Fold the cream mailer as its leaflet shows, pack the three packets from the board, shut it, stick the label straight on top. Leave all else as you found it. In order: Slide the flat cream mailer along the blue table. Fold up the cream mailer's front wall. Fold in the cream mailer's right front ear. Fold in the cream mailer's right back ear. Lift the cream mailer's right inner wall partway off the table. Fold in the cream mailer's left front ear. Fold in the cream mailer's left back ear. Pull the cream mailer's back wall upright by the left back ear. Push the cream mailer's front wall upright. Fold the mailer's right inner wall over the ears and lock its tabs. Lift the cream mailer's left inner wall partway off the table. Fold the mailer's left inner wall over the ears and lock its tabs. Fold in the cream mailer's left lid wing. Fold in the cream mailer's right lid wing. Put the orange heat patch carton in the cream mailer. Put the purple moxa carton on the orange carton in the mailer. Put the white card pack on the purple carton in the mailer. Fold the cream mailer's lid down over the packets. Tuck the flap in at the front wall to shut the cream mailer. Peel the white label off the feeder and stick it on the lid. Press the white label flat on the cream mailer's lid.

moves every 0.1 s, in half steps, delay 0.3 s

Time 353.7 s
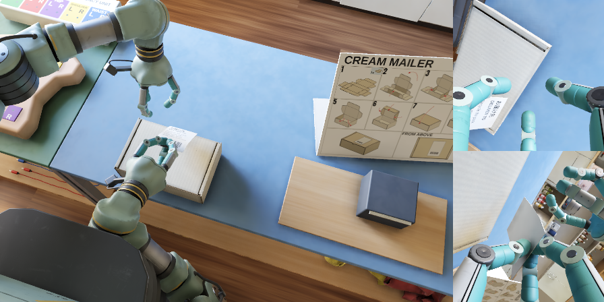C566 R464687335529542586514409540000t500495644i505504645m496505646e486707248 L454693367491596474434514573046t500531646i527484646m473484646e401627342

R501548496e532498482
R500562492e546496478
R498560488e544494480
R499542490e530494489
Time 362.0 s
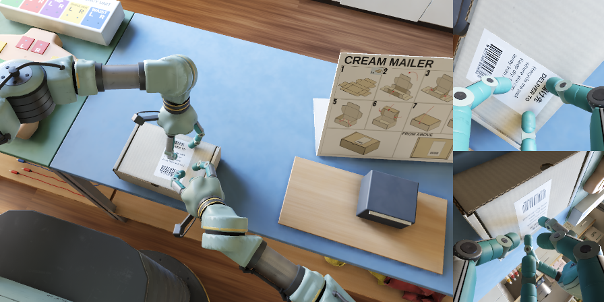C566 R478698321463564568469423556024t500480646i517510646m483510646e553662236 L468708345493597478434512574046t500531646i527484647m473484647e406637339

R523524520505468503500 L491512499500500500500m497501501
R514540512502480501500 L489512493510502497500
R506550506502488499500 L487510485521504494500e469494514
R501542502 L484508476529504491500t500506502e462486518
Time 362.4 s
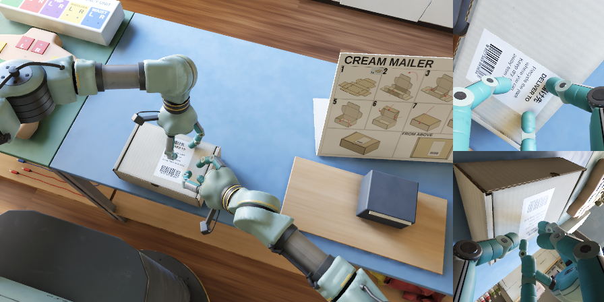C566 R482699323445563555456422545024t500480646i517510646m483510646e559650237 L468708345493597478434512574046t500531646i527484647m473484647e406637339

L482506468529504491500
L479506458522502491500
Rt500496501 L477506453515502493500t500502501m501499501
Rt500495502 L478504448509500495500m502499501
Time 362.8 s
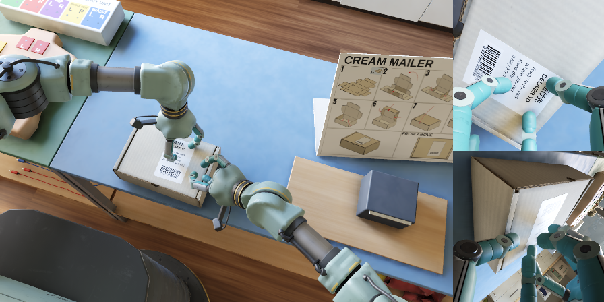C566 R484706325440562551453421540023t500481646i517510646m483510646e558650239 L468708344496599487435507576048t500532647i527484647m471485647e402635341

Rt500494502 L479504450506500498500t500498500m503499501
Rt500493503 L484504461504500499500m503499500
Rt500492503 Lt500497499m503498500
Rt500491504 Lt500497499m503498499
